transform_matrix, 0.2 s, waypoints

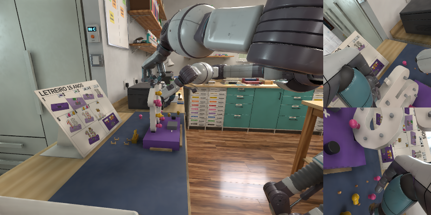R 798 -231 101, 32 -47 -82, 81 59 -2, 15, tips 21 33 153, 23 83 155, 9 54 93. L 819 -24 249, 1 0 -100, -91 42 -1, 0, tips 30 -54 100, 26 -60 154, 8 -55 93. Base. Camera 683 716 354, 12 -96 -27, -99 -13 0
right matrix: -0.494 0.808 0.321 0.798 0.657 0.589 -0.470 -0.231 -0.569 -0.022 -0.822 0.101; gripper: 0.015; thumb: 0.021 0.033 0.153; index: 0.023 0.083 0.155; middle: 0.009 0.054 0.093
left matrix: -0.421 -0.907 0.009 0.819 -0.907 0.421 0.000 -0.024 -0.004 -0.008 -1.000 0.249; gripper: 0.000; thumb: 0.030 -0.054 0.100; index: 0.026 -0.060 0.154; middle: 0.008 -0.055 0.093
base: 0.000 0.000 0.000

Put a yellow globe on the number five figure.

right matrix: -0.107 0.990 0.092 0.799 0.798 0.141 -0.586 -0.230 -0.593 0.011 -0.805 0.067
left matrix: -0.428 -0.904 0.008 0.819 -0.904 0.428 0.003 -0.024 -0.006 -0.006 -1.000 0.249; thumb: 0.031 -0.055 0.100; index: 0.026 -0.059 0.153
base: 0.000 0.001 0.000
